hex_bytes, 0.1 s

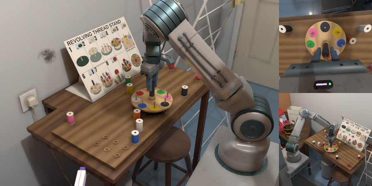R 55 679 1104, 0 100 0, -57 0 -82, 31. Camera 1580, 0 54 84, 100 0 0

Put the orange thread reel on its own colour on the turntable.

8008017B480080181FB7B
